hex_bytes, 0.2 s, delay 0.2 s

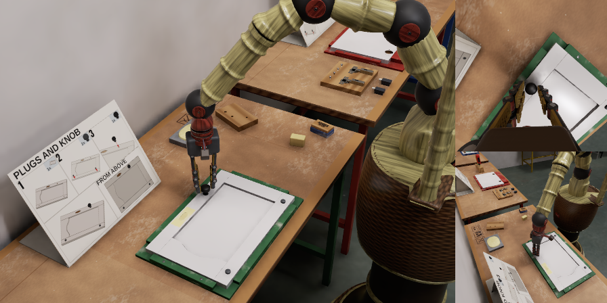R -82 1119 1354, 1 100 0, 99 -1 16, 31. Base. Camera 1189, -1 60 80, 100 1 0

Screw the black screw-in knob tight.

7788A06668197EC6EA8B3800800800
